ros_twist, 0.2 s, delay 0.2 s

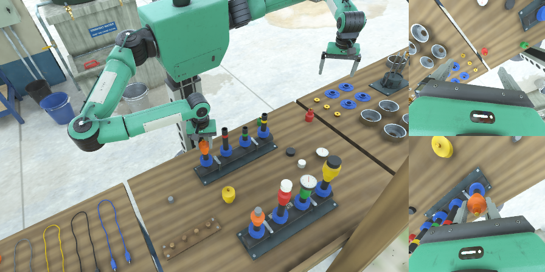R 431 -153 188, 1 -1 -100, -46 -89 1, 42. L 492 455 318, 0 0 -100, -73 -69 0, 108. Base. Camera 1093 -415 983, -64 26 -72, 48 87 -11

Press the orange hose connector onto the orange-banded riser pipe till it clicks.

right_twist: {linear: {x: -0.002, y: 0.000, z: 0.001}, angular: {x: 0.00, y: 0.00, z: 0.00}}
right_gripper: {position: 0.060}
left_twist: {linear: {x: -0.004, y: 0.000, z: 0.002}, angular: {x: 0.00, y: 0.00, z: 0.00}}
left_gripper: {position: 0.108}
cmd_vel: {linear: {x: 0.000, y: 0.000}, angular: {z: 0.00}}
